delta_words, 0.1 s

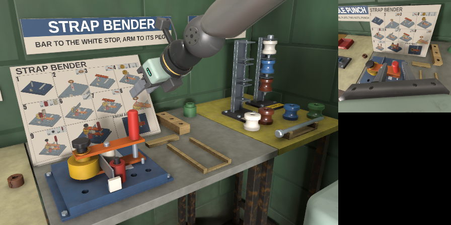R -68 166 644, -60 59 54, 68 0 74, 40. Camera 404, -1 33 94, 100 2 0

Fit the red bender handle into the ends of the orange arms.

done
